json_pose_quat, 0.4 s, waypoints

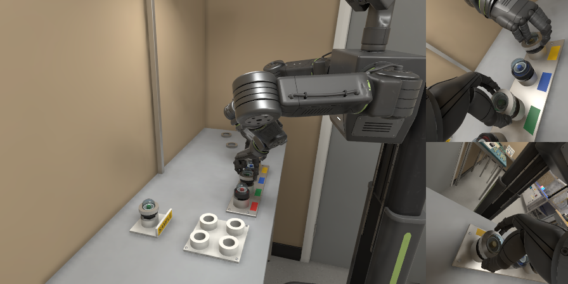R 353 -191 70, 0 0 -100, -89 45 0, 60, tips 13 3 104, 20 75 105, 5 75 105, -8 34 56, -18 33 50. L 380 -12 77, 0 0 -100, -78 62 0, 51, tips 13 -6 105, 20 -69 106, 5 -69 106, -9 -36 47, -18 -35 43. Base. Camera 377 892 547, 13 -92 -37, -99 -14 1
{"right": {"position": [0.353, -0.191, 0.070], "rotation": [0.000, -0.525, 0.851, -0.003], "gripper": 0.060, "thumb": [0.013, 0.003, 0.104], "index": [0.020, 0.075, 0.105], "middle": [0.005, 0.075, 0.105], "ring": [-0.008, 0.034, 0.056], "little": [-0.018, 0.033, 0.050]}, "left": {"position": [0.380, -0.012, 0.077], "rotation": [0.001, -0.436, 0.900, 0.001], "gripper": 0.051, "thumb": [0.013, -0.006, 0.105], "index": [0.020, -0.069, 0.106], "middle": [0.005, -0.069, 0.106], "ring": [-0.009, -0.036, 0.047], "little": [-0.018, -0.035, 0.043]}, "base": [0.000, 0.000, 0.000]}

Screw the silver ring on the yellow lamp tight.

{"right": {"position": [0.352, -0.191, 0.069], "index": [0.020, 0.076, 0.105], "ring": [-0.008, 0.034, 0.055]}, "left": {"position": [0.380, -0.012, 0.073], "rotation": [0.001, -0.422, 0.907, -0.001], "gripper": 0.036, "thumb": [0.014, -0.021, 0.104], "index": [0.019, -0.061, 0.105], "middle": [0.005, -0.062, 0.104], "little": [-0.018, -0.034, 0.044]}}
